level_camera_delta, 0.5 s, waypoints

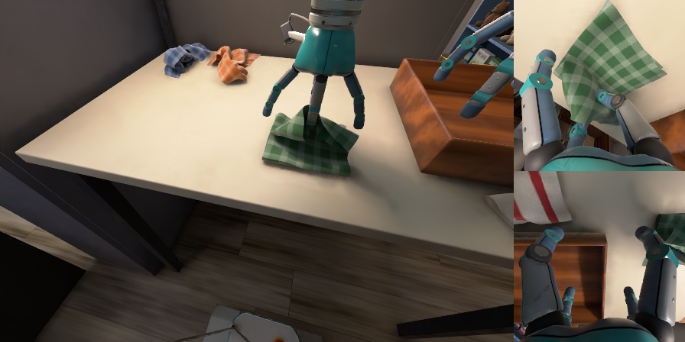R 301 125 238, 1 100 -1, -51 1 86, 120, tips 0 -66 123, 67 0 123, 0 67 123, -67 0 123. L 92 197 293, -2 99 -10, 24 10 97, 0, tips 0 2 124, 76 0 121, 0 -10 126, -75 0 121. Base. Head 14 49. Camera 267, 0 75 66, 100 0 0

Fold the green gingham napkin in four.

R500500500500500500499t500500500i499500500m500500499r500500500 L502516518496500501500t500484490i500500500m500525484r499500500 B500500500
